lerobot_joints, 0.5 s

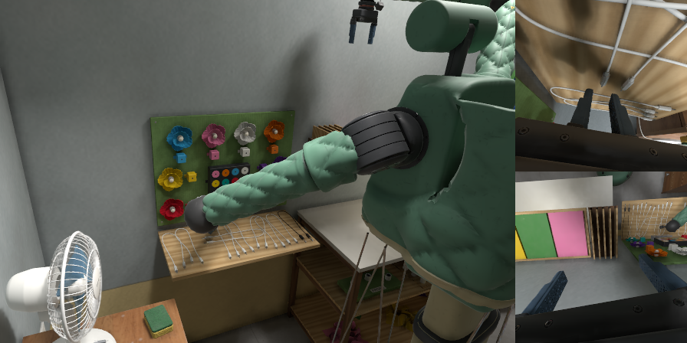R joints -19 135 40 101 -46 93 -144, 660 -339 883, 0 0 -100, 0 100 0, 110. L joints 50 34 -78 81 28 -97 127, 816 305 49, 14 60 -79, -97 22 0, 26. Torso joints 901. Base. Camera -402 910 906, 76 -53 -38, -56 -83 5
{"right_j1.pos": -18.6, "right_j2.pos": 135.4, "right_j3.pos": 40.2, "right_j4.pos": 100.8, "right_j5.pos": -45.9, "right_j6.pos": 92.9, "right_j7.pos": -144.3, "right_grip.pos": 100, "left_j1.pos": 49.8, "left_j2.pos": 33.6, "left_j3.pos": -77.7, "left_j4.pos": 80.5, "left_j5.pos": 27.8, "left_j6.pos": -96.9, "left_j7.pos": 127.4, "left_grip.pos": 24, "t1.pos": 901.5, "forward.pos": 0.0, "left.pos": 0.0, "turn_left.pos": 0.0}

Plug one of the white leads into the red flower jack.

{"right_j1.pos": -18.6, "right_j2.pos": 135.4, "right_j3.pos": 40.2, "right_j4.pos": 100.8, "right_j5.pos": -45.9, "right_j6.pos": 92.9, "right_j7.pos": -144.3, "right_grip.pos": 100, "left_j1.pos": 49.9, "left_j2.pos": 33.2, "left_j3.pos": -78.5, "left_j4.pos": 79.3, "left_j5.pos": 28.0, "left_j6.pos": -95.9, "left_j7.pos": 128.0, "left_grip.pos": 24, "t1.pos": 901.8, "forward.pos": 0.0, "left.pos": 0.0, "turn_left.pos": 0.0}
